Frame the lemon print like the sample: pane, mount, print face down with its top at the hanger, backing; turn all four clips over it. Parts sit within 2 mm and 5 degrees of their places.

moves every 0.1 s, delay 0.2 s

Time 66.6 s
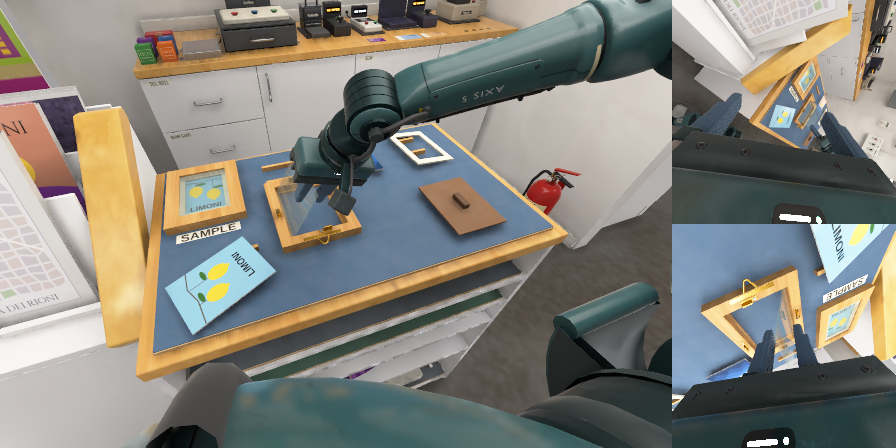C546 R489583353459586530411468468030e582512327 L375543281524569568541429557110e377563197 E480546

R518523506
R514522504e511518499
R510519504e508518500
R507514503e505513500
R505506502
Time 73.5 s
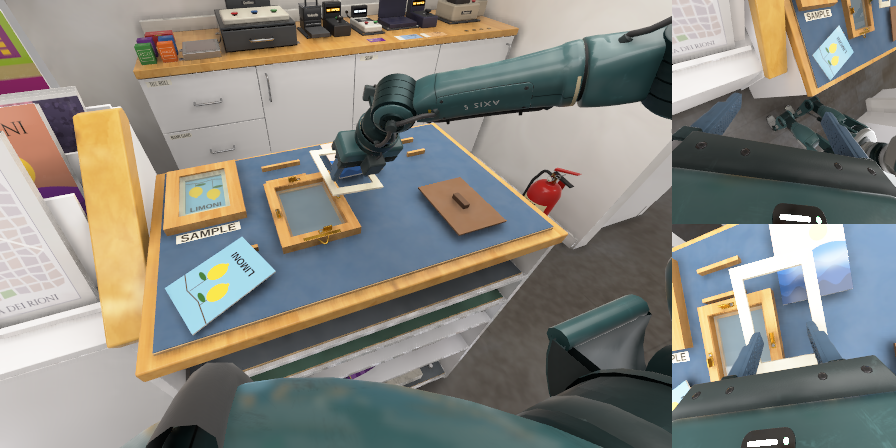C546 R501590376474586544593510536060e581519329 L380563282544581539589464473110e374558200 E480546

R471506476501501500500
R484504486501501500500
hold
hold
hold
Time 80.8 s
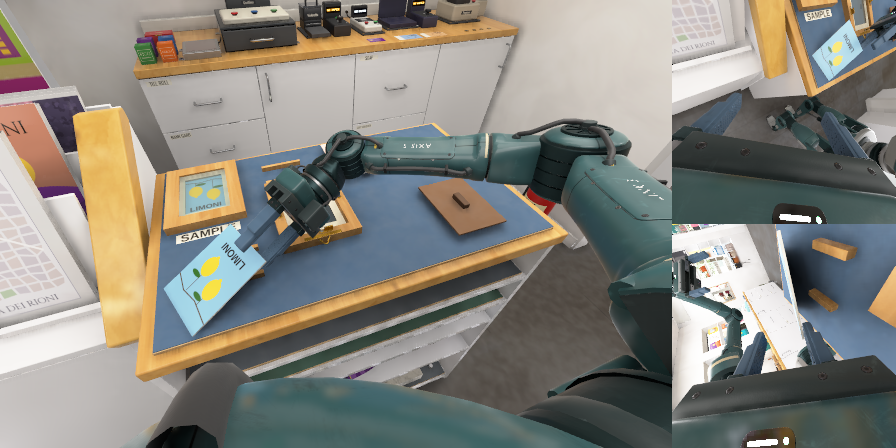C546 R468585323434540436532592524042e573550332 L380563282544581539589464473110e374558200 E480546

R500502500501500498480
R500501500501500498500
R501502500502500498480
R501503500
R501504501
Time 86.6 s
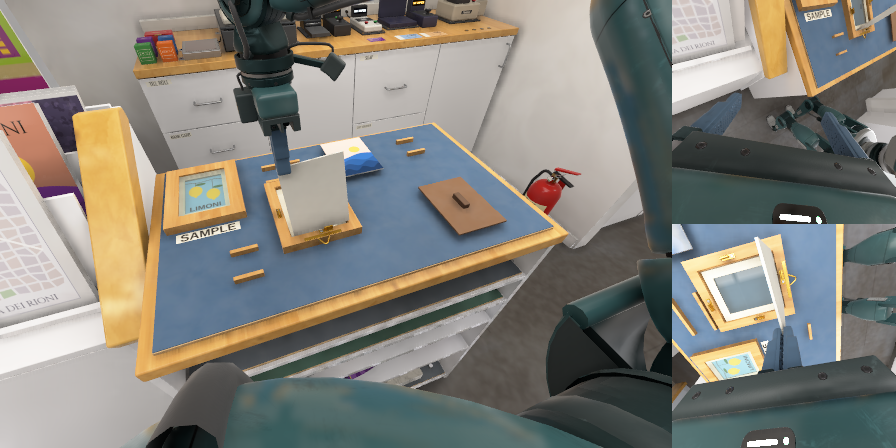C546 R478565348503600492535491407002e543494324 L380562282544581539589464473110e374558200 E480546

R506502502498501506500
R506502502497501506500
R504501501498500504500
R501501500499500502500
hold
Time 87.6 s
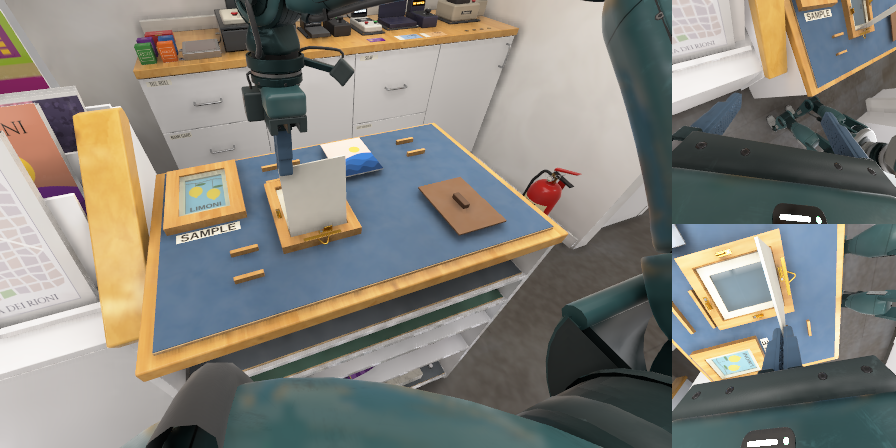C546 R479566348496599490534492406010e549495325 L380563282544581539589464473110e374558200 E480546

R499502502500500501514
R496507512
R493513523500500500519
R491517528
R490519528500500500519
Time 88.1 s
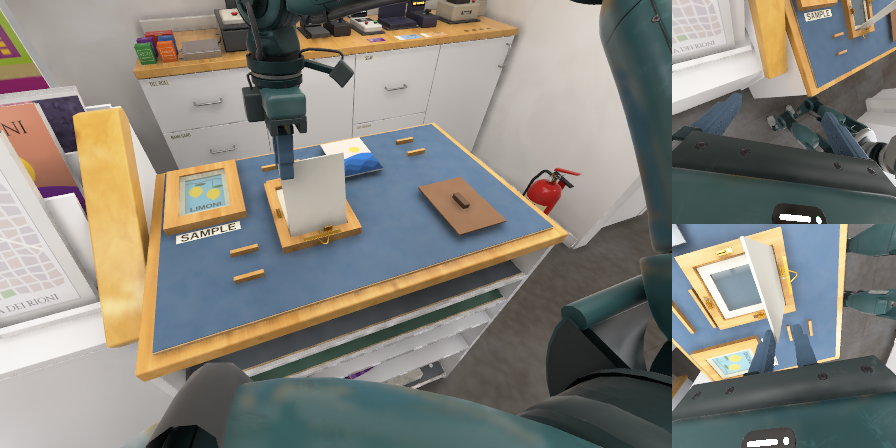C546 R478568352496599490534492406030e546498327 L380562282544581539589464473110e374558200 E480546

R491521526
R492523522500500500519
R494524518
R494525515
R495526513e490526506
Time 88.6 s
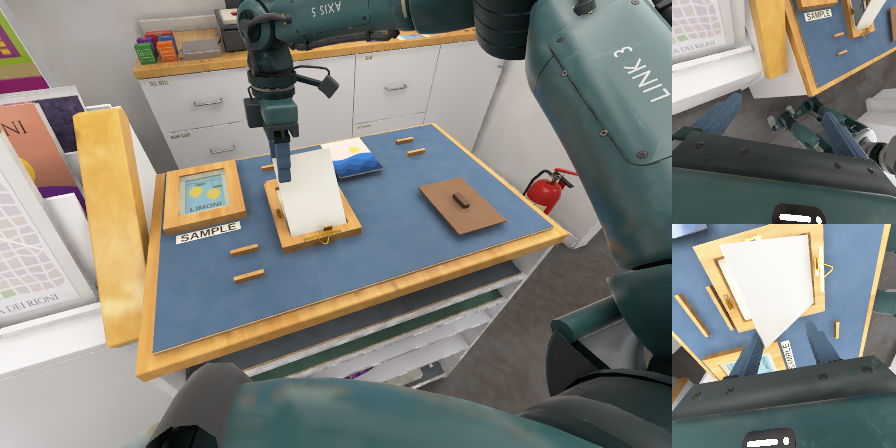C546 R473579365496599489534491407066e536510330 L380563282544581539589464473110e374558200 E480546

R495527512
R496527510
R496525508
R498521505
R498517503
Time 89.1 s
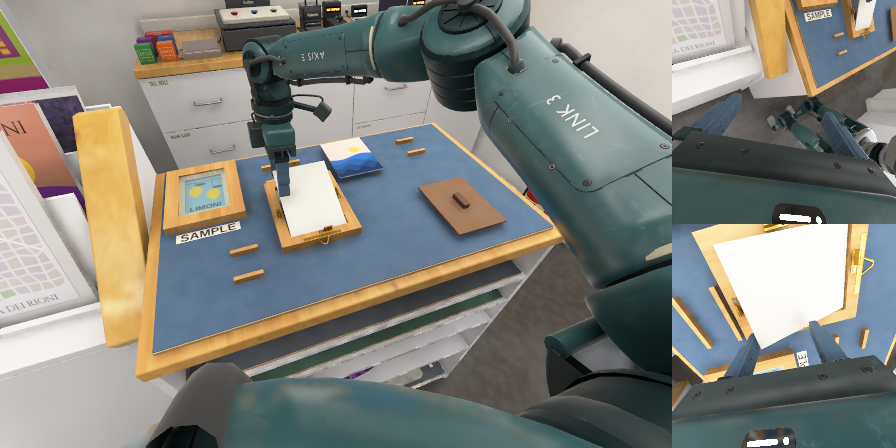C546 R471592371496599489534491406067e530522332 L380563282544581539589464473110e374558200 E480546

R499510503
R499504503
R499500504
R498498504
R498490504
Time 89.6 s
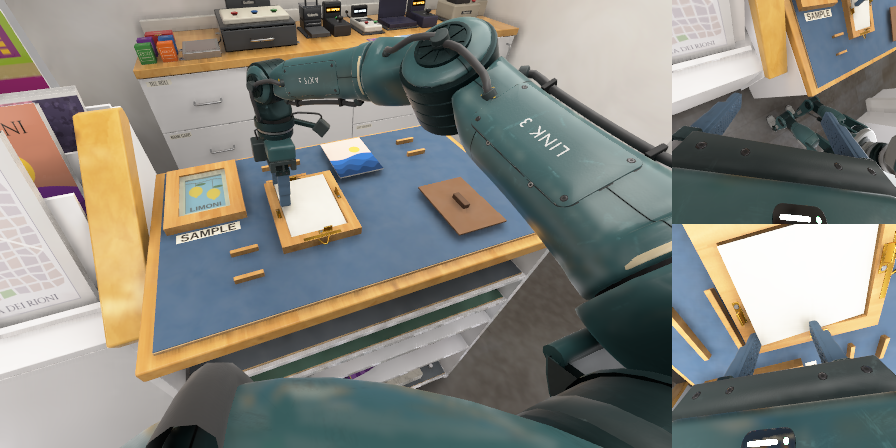C546 R470598373496599489534491406067e528526332 L380563282544581539589464473110e374558200 E480546

R500480502
R501471501
R501468500
R500479500
R500492500
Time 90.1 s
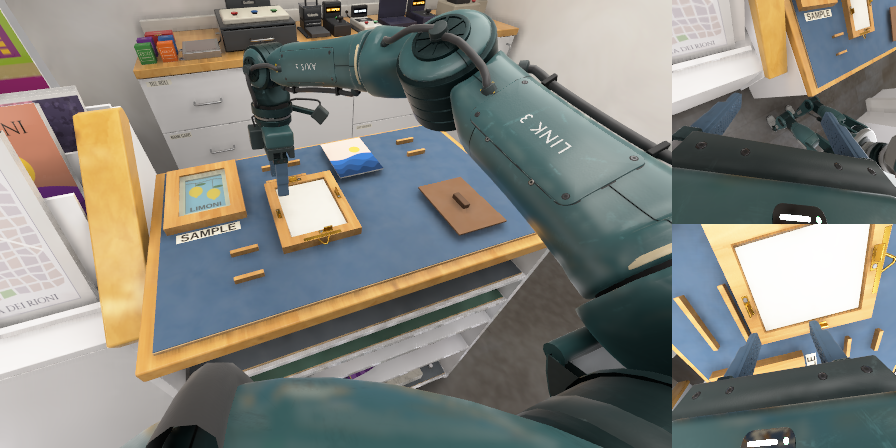C546 R470589374496599489534491406067e528522331 L380563282544581539589464473110e374558200 E480546

hold
hold
R513496499501488501497
R527493498503477502489
R546493498503470502500
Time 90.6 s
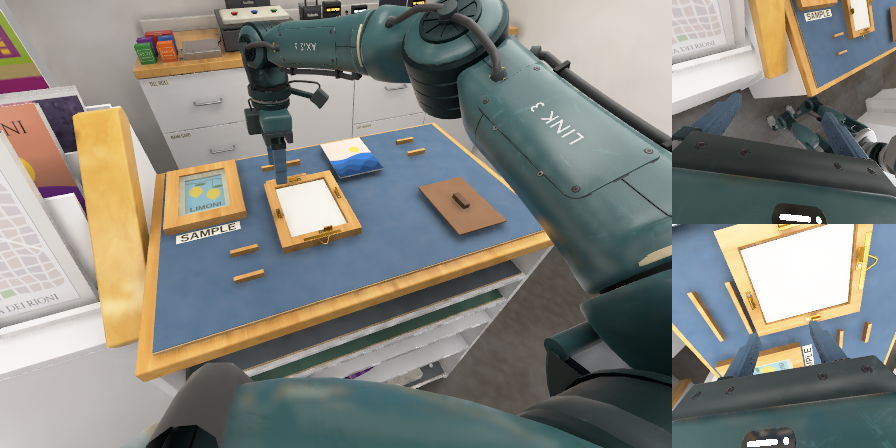C546 R472585374496599489540492409067e530520331 L380563282544581539589464473110e374558200 E480546

R558497496503468502492
R563500496502469502500
R564502496502472502494e562491495
R564503495502474501500
R564503496502475500495
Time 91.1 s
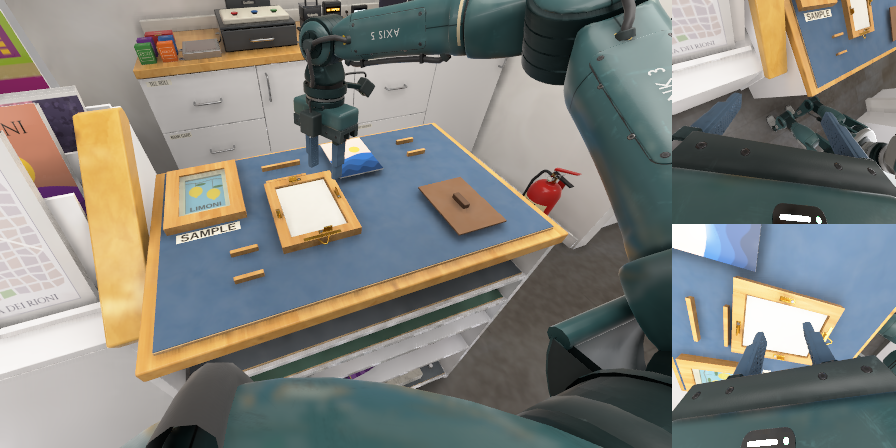C546 R500584373496600493581499441044e560512333 L380563282544581539589464473110e374558200 E480546

R564504496502475500500
R563505496502476500500e554515483
R563506496502475500500
R564506496502474500500
R564506497502471500500
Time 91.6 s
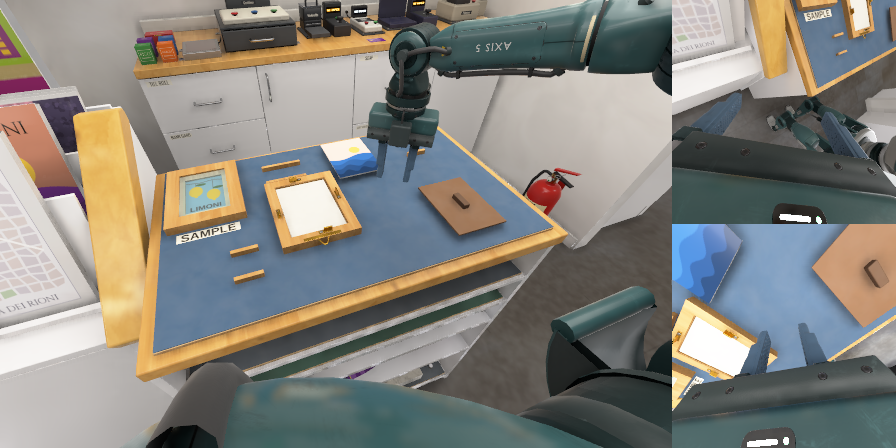C546 R533586372498600497598502482039e590517325 L380563282544581539589464473110e374558200 E480546

R561508497502469500500
R549510498502471499500
R535509499502477499500
R519505499501487499500
R507502500
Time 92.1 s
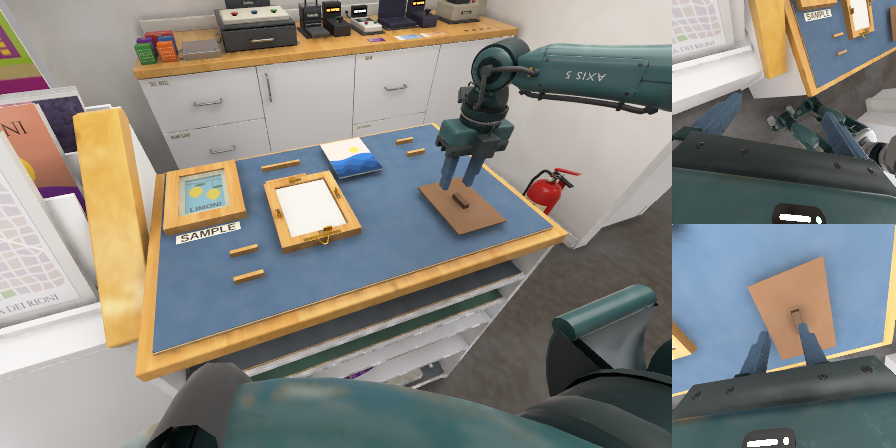C546 R561590371499600500595501531039e608524313 L380563282544581539589464473110e374558200 E480546

hold
hold
R501509500
R502517499499500499500
R502520499
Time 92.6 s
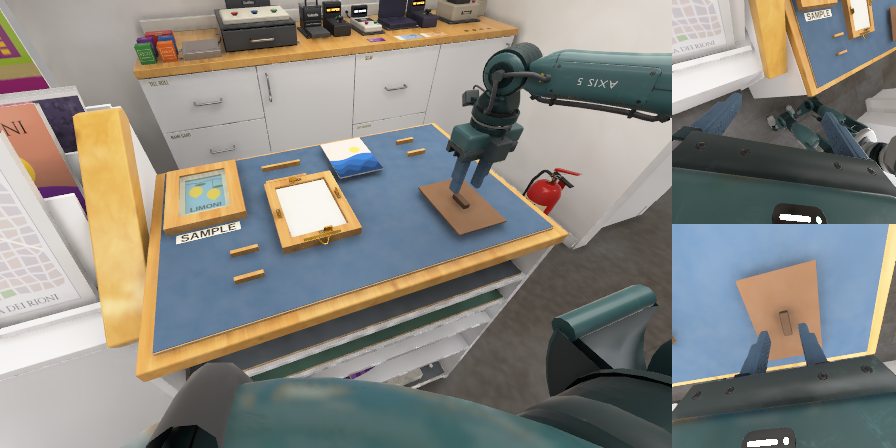C546 R563592371499600501594500534039e609525312 L380563282544581539589464473110e374558200 E480546

R501516500
R500513500
R500509500
R500505500
hold
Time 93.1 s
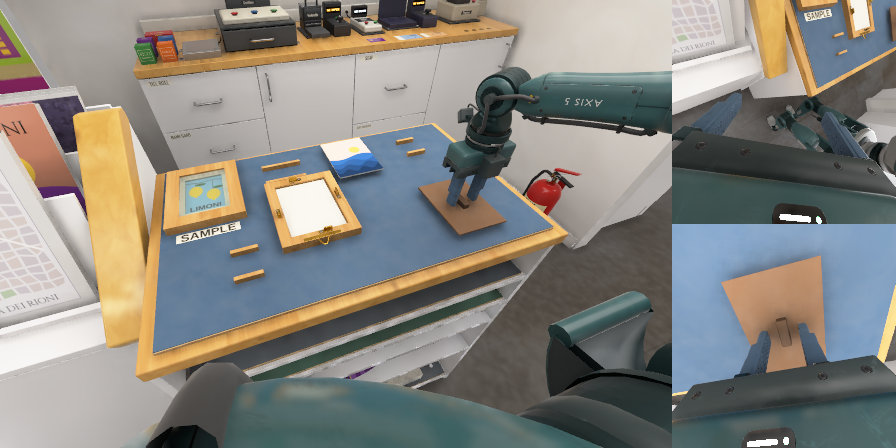C546 R564600371500600500594500535039e608527313 L380563282544581539589464473110e374558200 E480546

hold
R500500500500501500460
hold
hold
hold
hold
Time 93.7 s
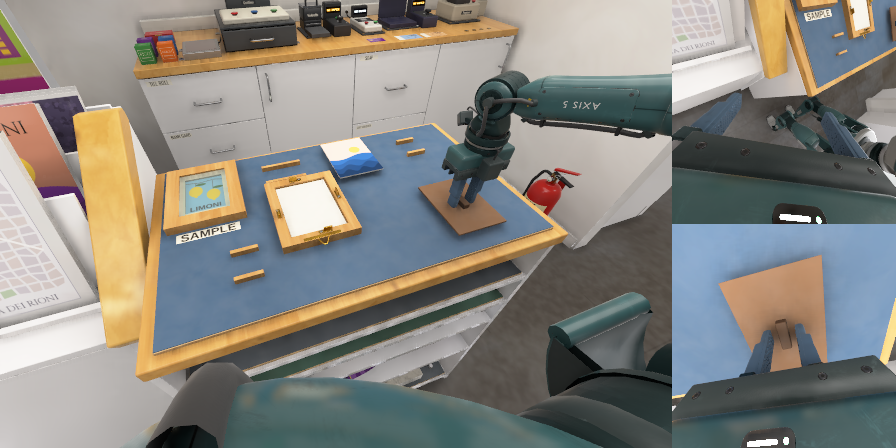C546 R564600371500600500594500534022e608527313 L380563282544581539589464473110e374558200 E480546

hold
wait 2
R499494500
R497488500
R484484500500500501500
R469484500
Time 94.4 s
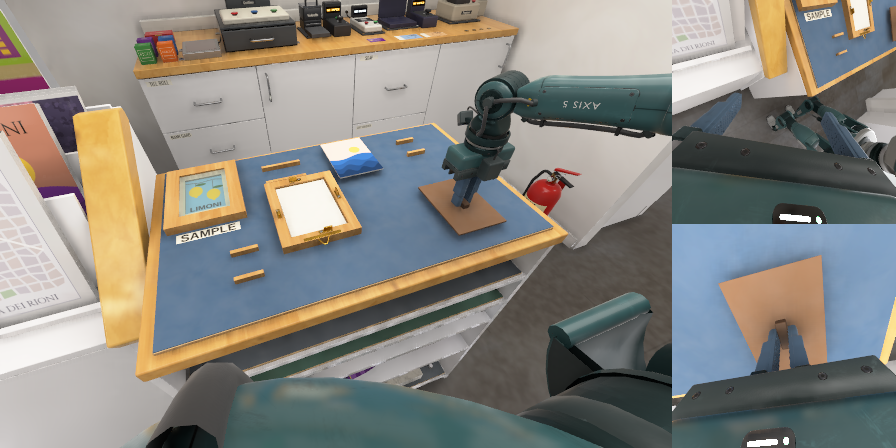C546 R563599371500600500594500534013e608526313 L380563282544581539589464473110e374558200 E480546

R453486500501499501500
R444489499501499502500
R439492499501500503500
R439494499
R439495499500500502500
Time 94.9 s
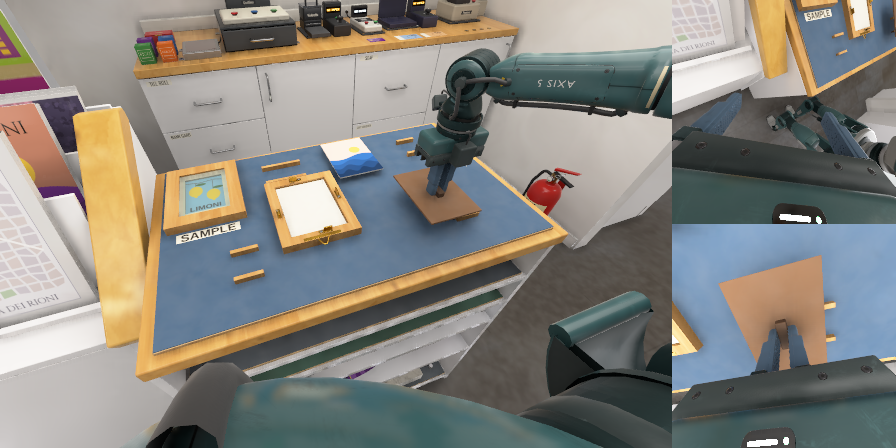C546 R543592370498600500594502534013e597522322 L380563282544581539589464473110e374558200 E480546

R438496499501500502500e459492520
R438496499501500502500e456492518
R439497499501500502500e454495516
R438498499501500503500
R440500499501500503500
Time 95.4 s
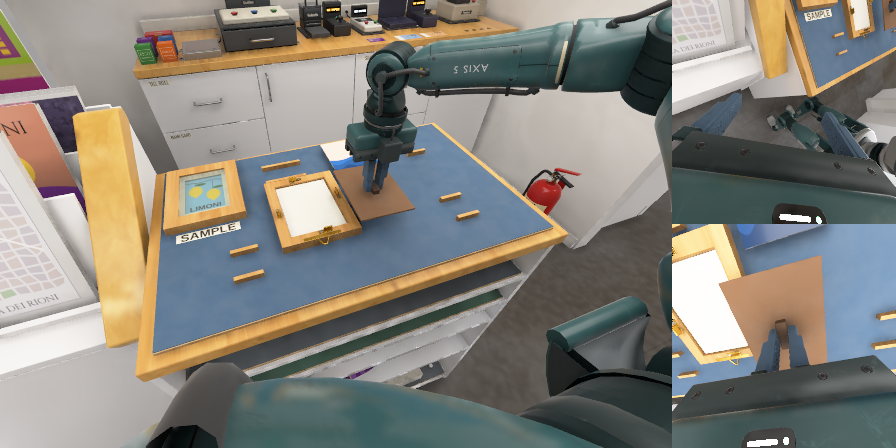C546 R511589369495600501594504534013e574519332 L380563282544581539589464473110e374558200 E480546

R449503499
R461506499501500502500
R478504499
R493501500
hold
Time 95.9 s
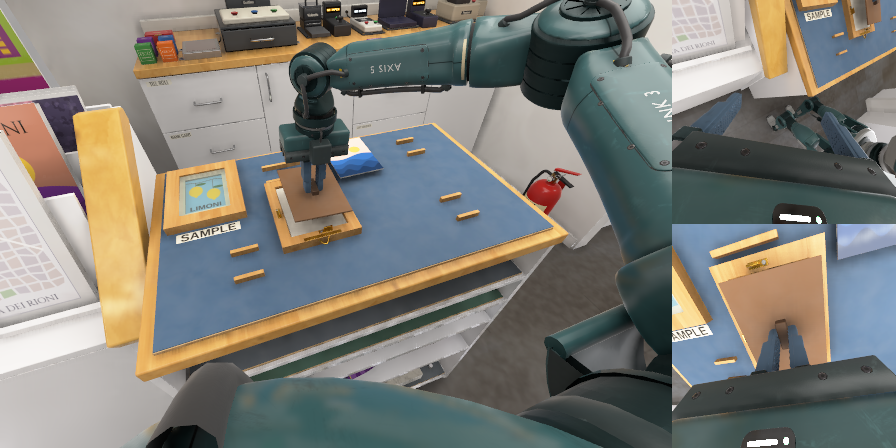C546 R485591368491600502594508534013e556521335 L380563282544581539589464473110e374558200 E480546

hold
hold
hold
R501508500
R501516500499500500500
R501518500
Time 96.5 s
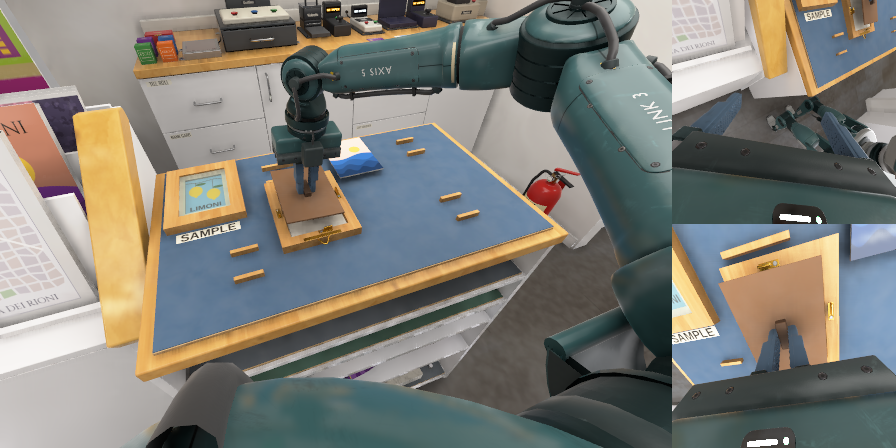C546 R484592368491600503594508534013e556521335 L380562282544581539589464473110e374558200 E480546

R500513500
R501508500
R502504499
R503501498
R505501498
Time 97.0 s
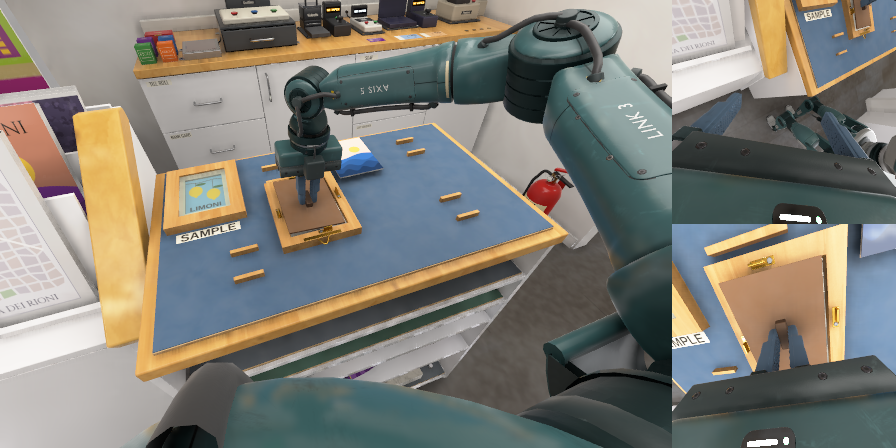C546 R485598368491600502594508534013e555524336 L380563282544581539589464473110e374558200 E480546

R503502499500500498500
R501504500499500495500
R499505500498500494500
R498504500498500496500
R498503500499500498500
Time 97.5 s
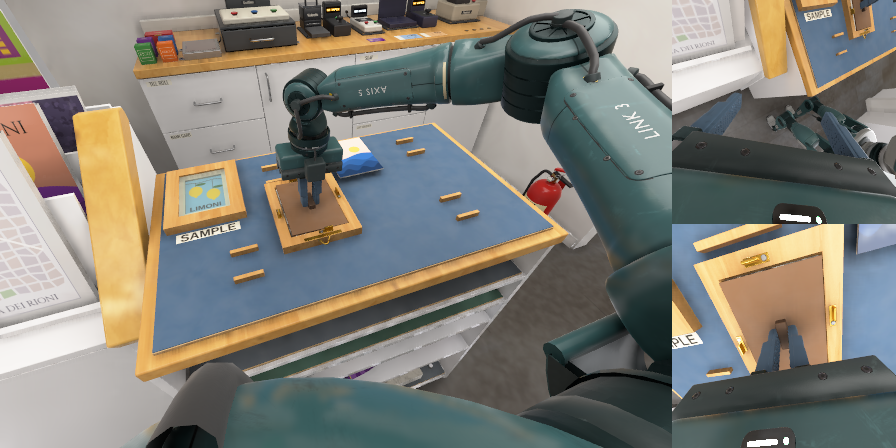C546 R486599367497600500594503534013e553525336 L380563282544581539589464473110e374558200 E480546

R499502501500500499500
R500502500500500499500
R500502500
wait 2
R500502500500500500517
hold
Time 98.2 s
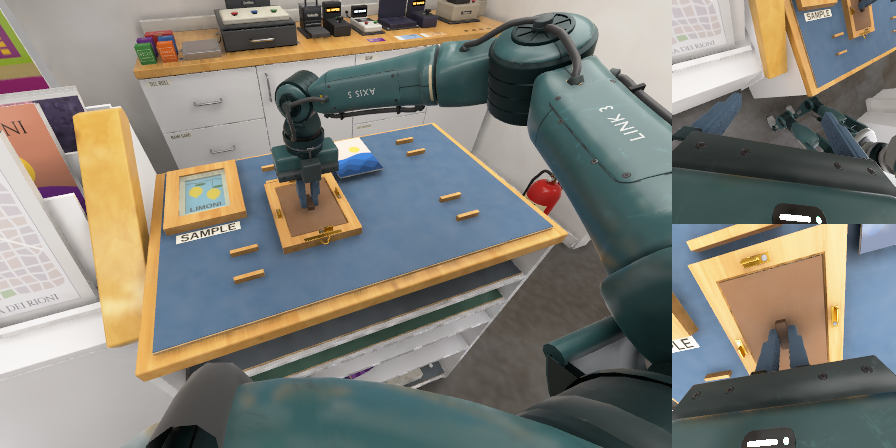C546 R485600368499600500594501534013e551525336 L380562282544581539589464473110e374558200 E480546

hold
hold
hold
hold
R501498501
R501491501
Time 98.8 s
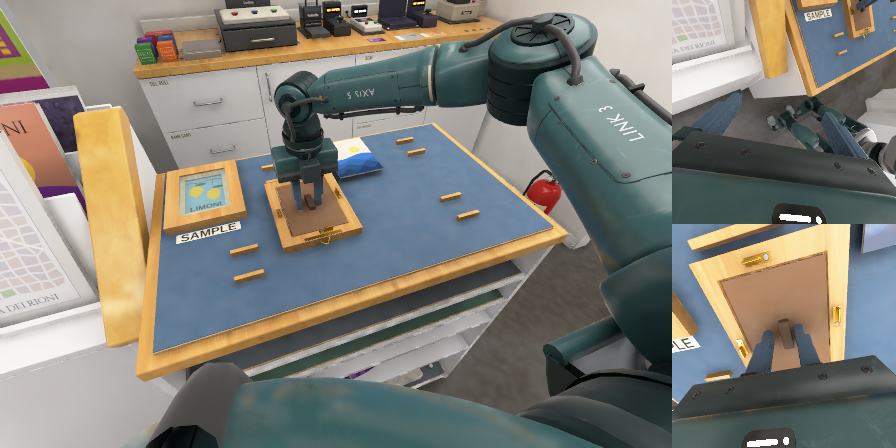C546 R485600367499600500594501534030e551525336 L380563282544581539589464473110e374558200 E480546

R501480501
R500470500
R500473500
R500485500
hold
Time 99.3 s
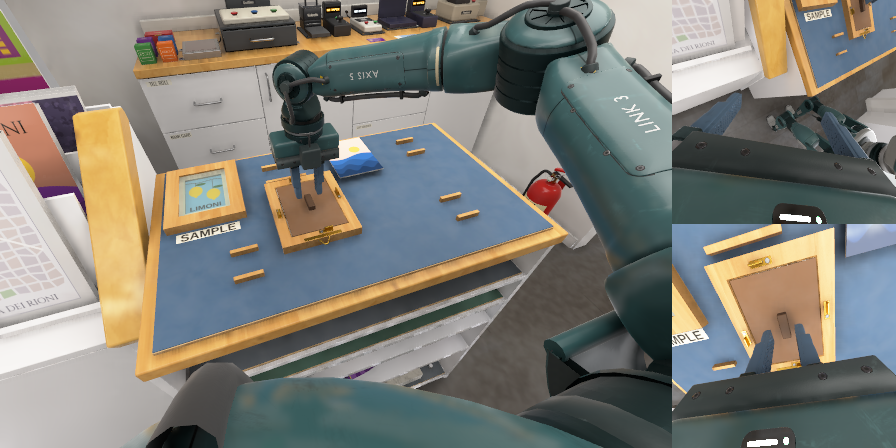C546 R485590368499600500594501534030e552520335 L380562282544581539589464473110e374558200 E480546

hold
hold
R491495495500500500494e492494499
R482492490500501500488
R473498484
R470509481
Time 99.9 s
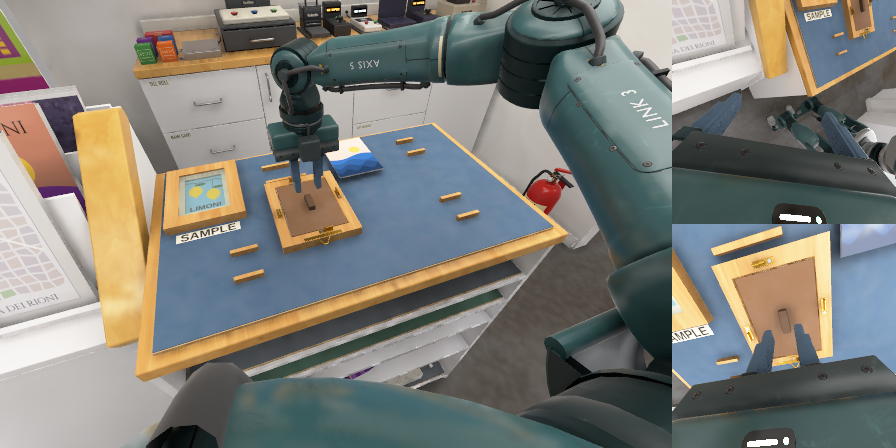C546 R483588366499600500594501534020e549518334 L380563282544581539589464473110e374558200 E480546

R474516484
R482517489
R491512495
R497505498
hold
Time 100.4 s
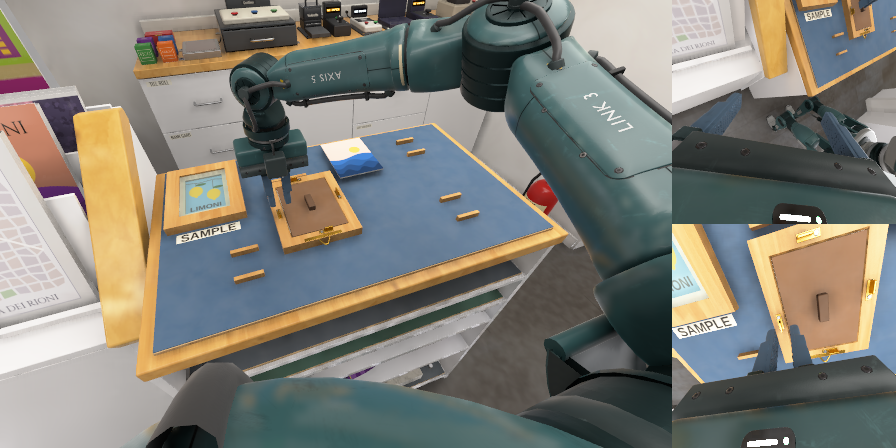C546 R471593359499600500594501533018e540521334 L380563282544581539589464473110e374558200 E480546

hold
R501506500
R501513499
R501514499
R501509500500500500482
hold
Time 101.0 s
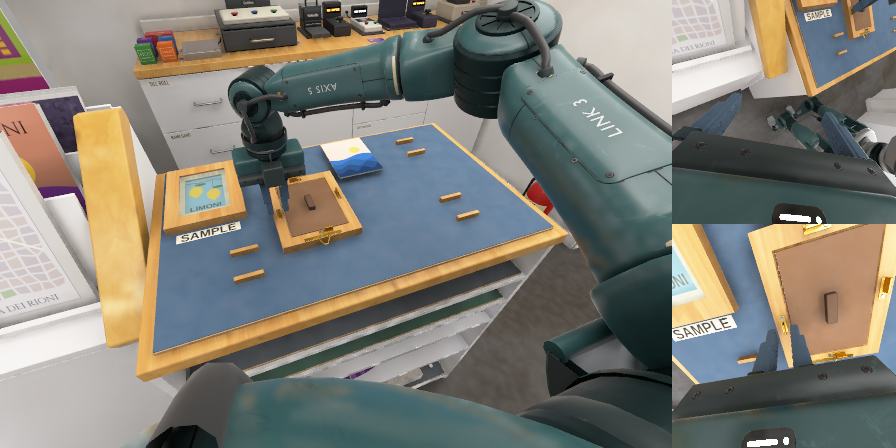C546 R471597358499600500594501533018e540523334 L380563282544581539589464473110e374558200 E480546

R500501500
R500500500
R500500500500498500500
R501501501500487500500
R502501501500475500500
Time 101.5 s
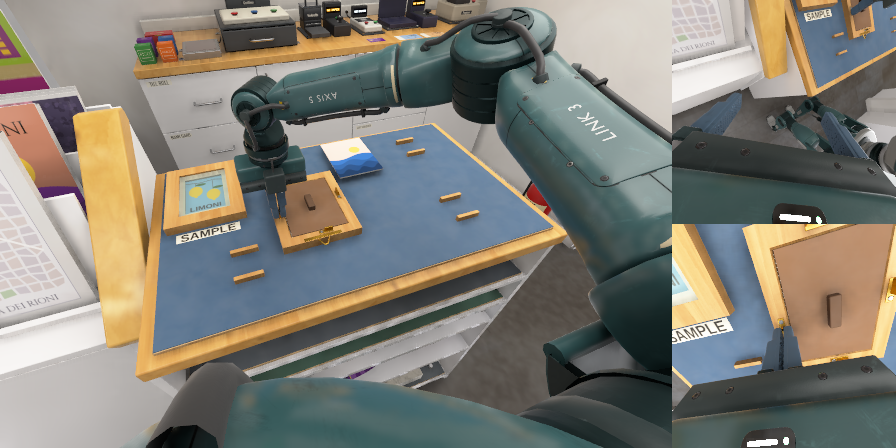C546 R471598358499600500594501533002e540524334 L380563282544581539589464473110e374558200 E480546

R503501503500461500500
R504501504500452500500
R503501504500449501500
R502501505500448501500
R501501505500448500500e500502500
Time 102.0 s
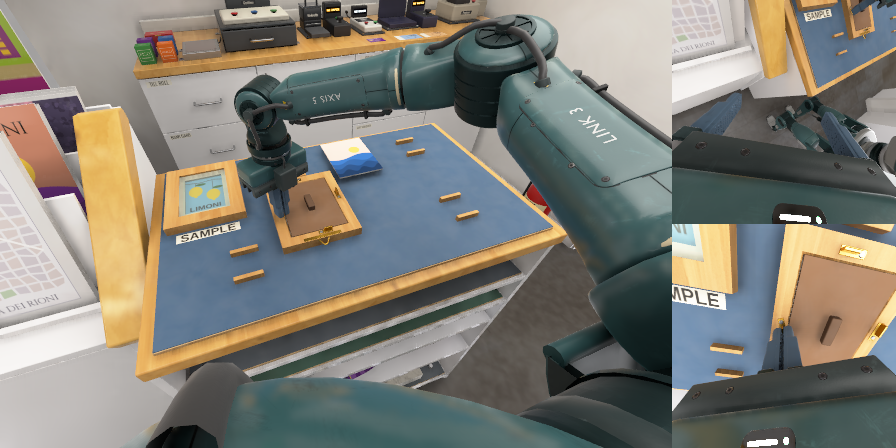C546 R473598360500600500559500581002e542526335 L380563282544581539589464473110e374558200 E480546

R500501505500449500500
R499501504500455501500
R498501503500465501500
R498501501500480500500
R499501500500492500516
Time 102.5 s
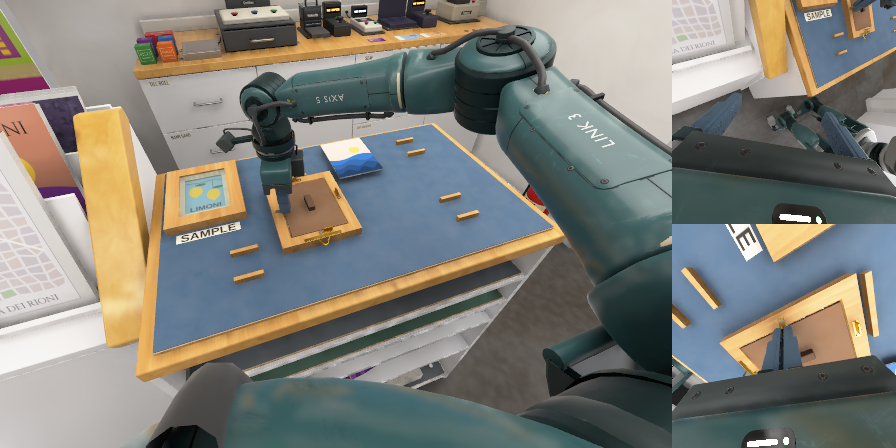C546 R474598363499600500478500598002e542528335 L380563282544581539589464473110e374558200 E480546

hold
hold
hold
R500498500
R500491500
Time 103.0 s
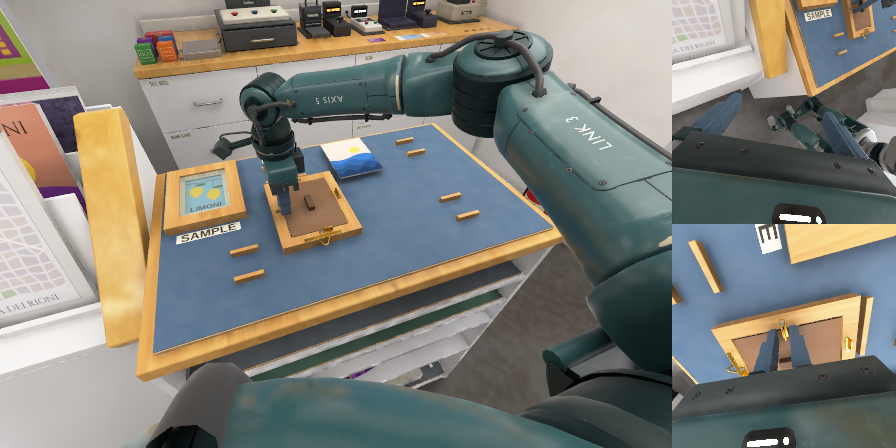C546 R474599363499600500466500594018e542528335 L380563282544581539589464473110e374558200 E480546

R501483501500503500500
R505482503500514500500
R510485505500527500500
R519489509500540500500
R528492513500548500500
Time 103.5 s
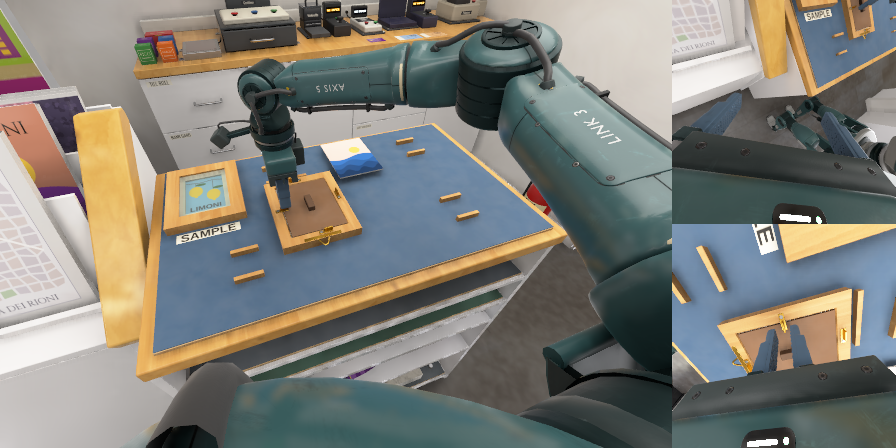C546 R475593363499600500479500598018e544525335 L380563282544581539589464473110e374558200 E480546

R535496516499552500500
R538499518499552500500e525493499
R537503517500553500500
R533505516500551500500
R524508511500543500500
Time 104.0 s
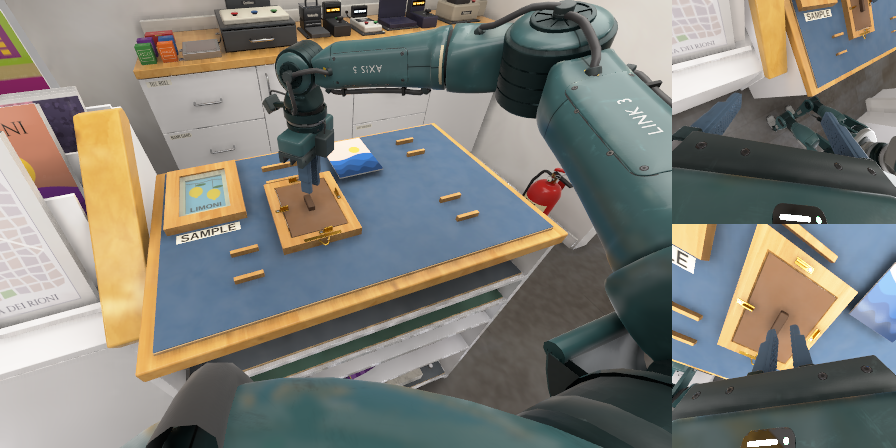C546 R491590371499600500561501579018e556521335 L380563282544581539589464473110e374558200 E480546

R516509508500532500500
R507506503500517499500
hold
hold
hold
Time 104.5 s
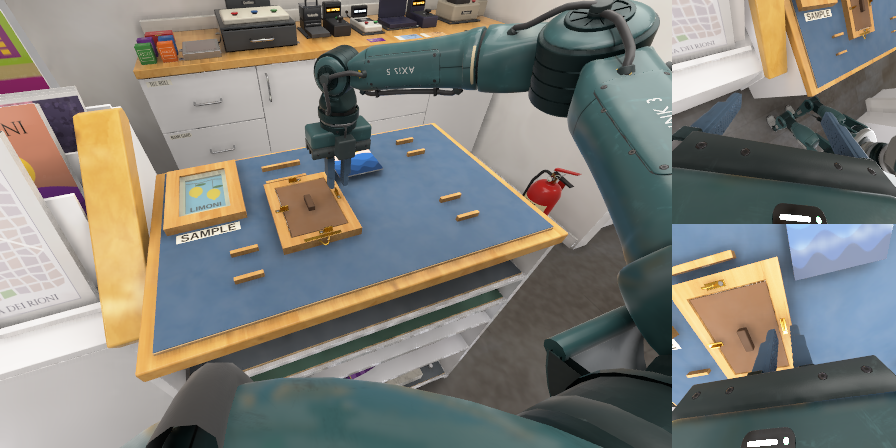C546 R500593376499600500594501533018e561522335 L380563282544581539589464473110e374558200 E480546

R499509501
R498516502
R498516502
R499508501500500500482
R500504500
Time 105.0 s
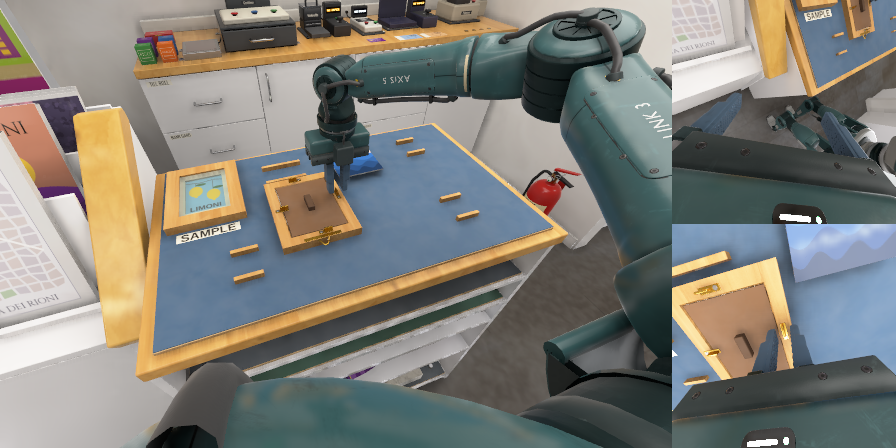C546 R499598376500600500594500534018e560525335 L380563282544581539589464473110e374558200 E480546

R500502500
hold
R499501500500498500500
R498501499500487500500
R497501498500475501500
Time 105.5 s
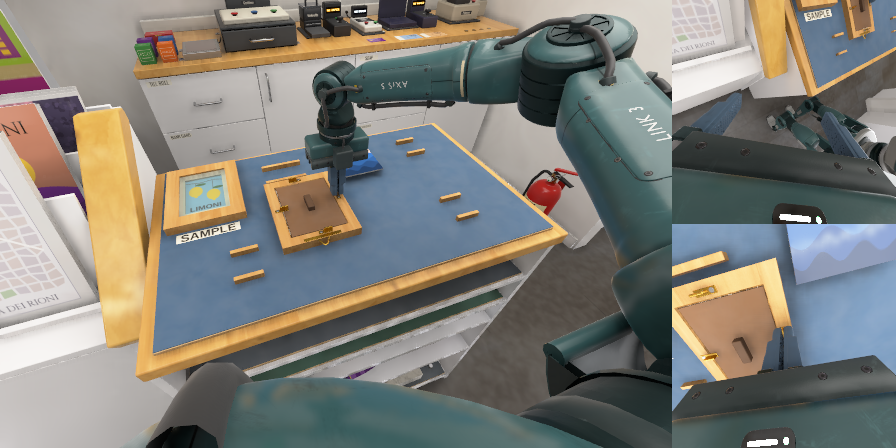C546 R499599376500600500594500535002e559525336 L380563282544581539589464473110e374558200 E480546

R495501497500462501500
R495501496500453501500
R495501495500448500500e499501500
R496501494500447501500
R497501493500448501500
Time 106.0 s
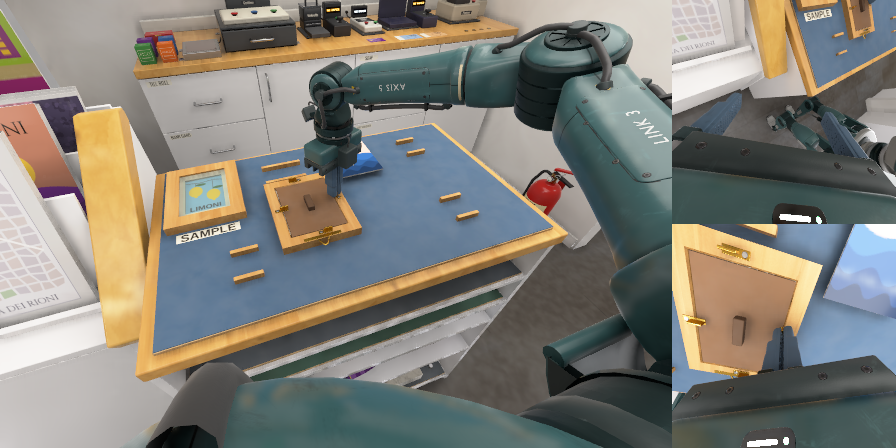C546 R497599375500600500551500586002e559527336 L380563282544581539589464473110e374558200 E480546

R498501493500449501500
R499501494500456501500
R499501495499466501500
R499501496499480500500
R499501498499492501516
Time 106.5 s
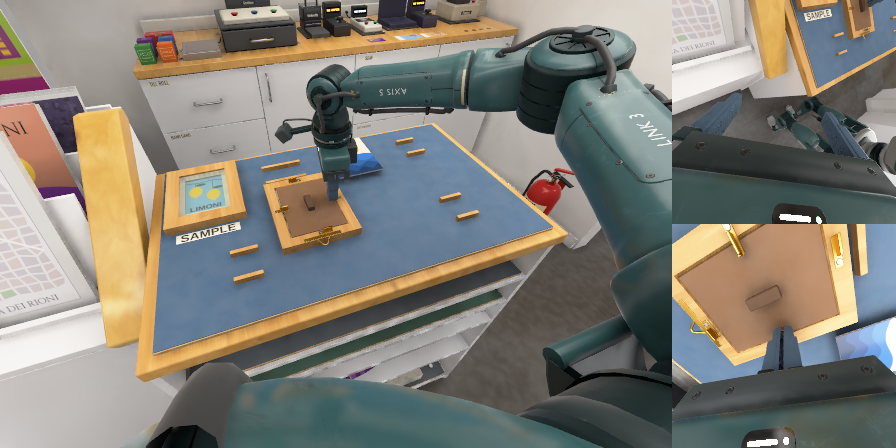C546 R497599372500600500473500596002e561528336 L380563282544581539589464473110e374558200 E480546

hold
hold
hold
R500498500
R500491500
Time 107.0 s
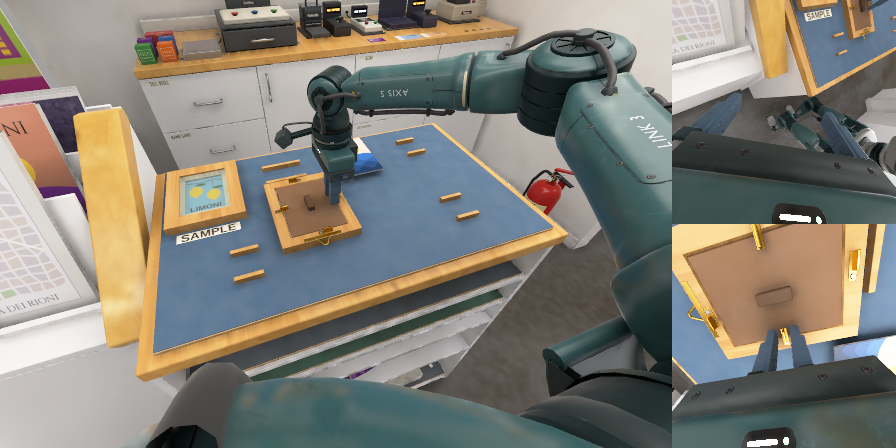C546 R497599372499600499466500594018e561528336 L380563282544581539589464473110e374558200 E480546

R500483498
R499480488
R498481476e510484496
R497488462
R497496454
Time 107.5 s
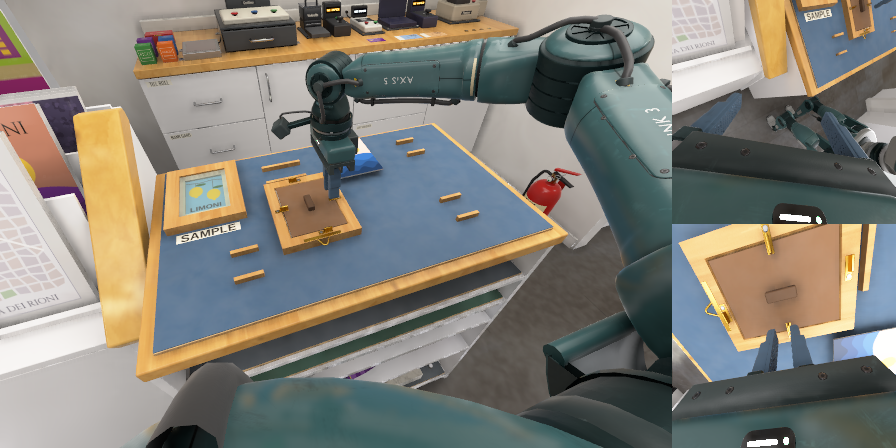C546 R497592367499600499466500594018e564524335 L380563282544581539589464473110e374558200 E480546

R497506458
R497511469
R498509483
hold
hold
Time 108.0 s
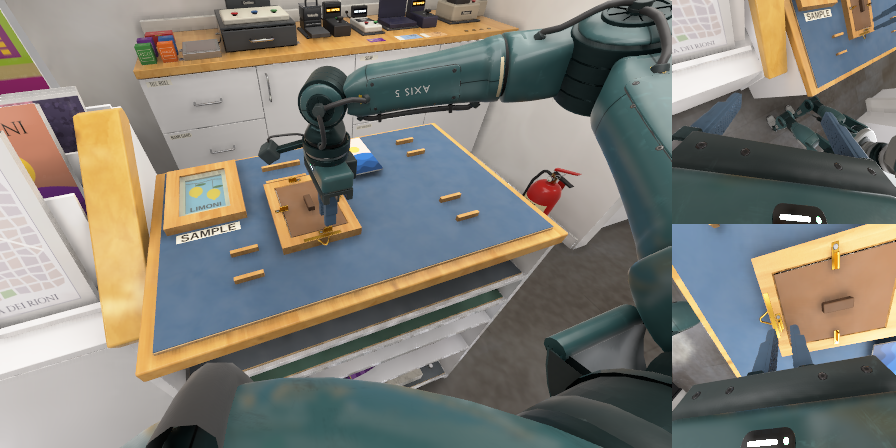C546 R495593349499600500466500594018e567522334 L380563282544581539589464473110e374558200 E480546

hold
R502507500
R503514500
R503514500500499500500
R501508500500499500482
R500503500
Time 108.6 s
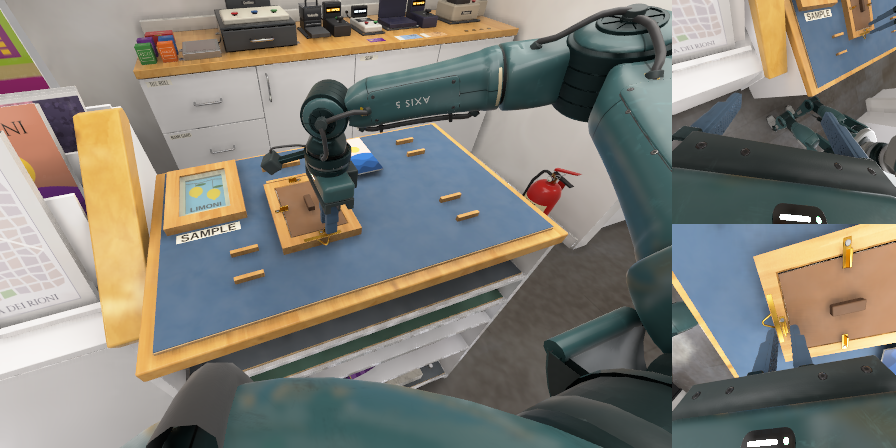C546 R496598349499600499466500594018e568524334 L380563282544581539589464473110e374558200 E480546

R499502500
hold
R500501500500498500500
R499501501500488500500
R498502502500475500500
